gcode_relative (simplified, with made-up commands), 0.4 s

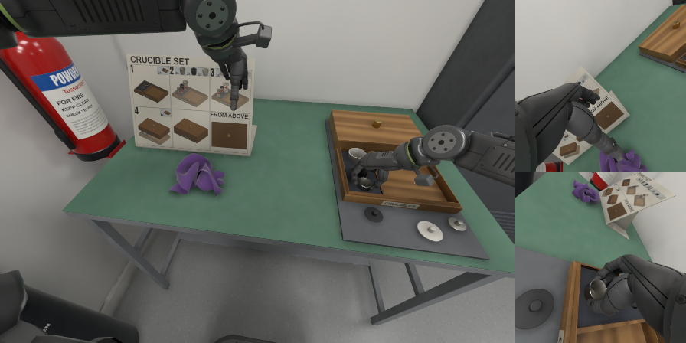R 546 -222 46, 0 0 -100, 49 87 1, 28, tips 13 17 104, 20 58 105, 5 58 105, -9 36 47, -18 35 43. L 556 117 270, 0 0 -100, -100 0 0, 81, tips 13 10 103, 18 -89 104, 3 -90 105, -11 -90 102, -24 -88 86. Base. Camera 134 11 475, 69 11 -72, 15 -99 0

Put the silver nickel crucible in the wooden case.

T1 G91 G1 X0.0 Y0.0 Z0.0 A0.0 B0.0 C0.0 S40.0
T1 M100 (thumb) -0.3 -6.3 0.1
T1 M100 (index) -0.4 7.7 -0.1
T1 M100 (middle) -0.1 8.2 -0.2
T1 M100 (ring) 0.2 -1.2 1.3
